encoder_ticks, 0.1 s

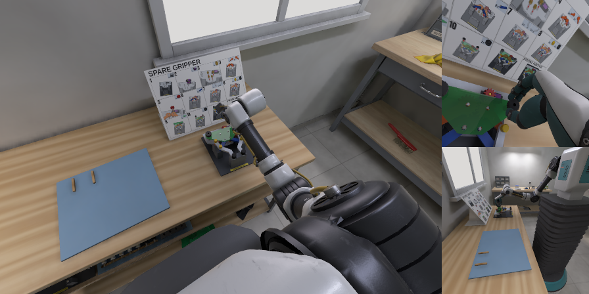R joints 15 23 94 8 -74 25, 515 -400 890, 0 2 -100, 92 -40 -1, 17, tips 16 31 124, 24 61 126, 7 66 125, -10 43 56, -22 42 51. Torso joints 400. Base. Head -31 53. Camera 61 -42 1493, 51 -31 -80, -52 -85 0
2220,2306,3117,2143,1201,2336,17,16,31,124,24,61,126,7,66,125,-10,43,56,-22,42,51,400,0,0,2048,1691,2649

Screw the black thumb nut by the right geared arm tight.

2280,2205,3035,1873,1098,2624,2,17,47,119,22,50,122,6,57,122,-11,43,56,-21,41,51,400,0,0,2048,1692,2649
